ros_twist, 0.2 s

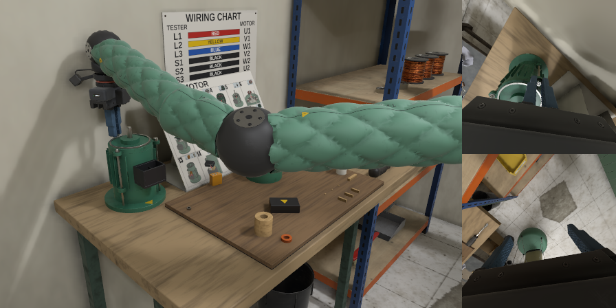R 686 -277 1133, 0 0 -100, 0 -100 0, 110. L 688 980 974, 0 0 -100, 84 -55 0, 10. Base. Camera -301 958 1296, 89 -27 -38, -29 -96 0

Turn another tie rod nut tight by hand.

right_twist: {linear: {x: 0.000, y: 0.000, z: 0.000}, angular: {x: 0.00, y: 0.00, z: 0.00}}
right_gripper: {position: 0.110}
left_twist: {linear: {x: 0.004, y: -0.006, z: -0.003}, angular: {x: -0.04, y: -0.03, z: -2.00}}
left_gripper: {position: 0.007}
cmd_vel: {linear: {x: 0.000, y: 0.000}, angular: {z: 0.00}}
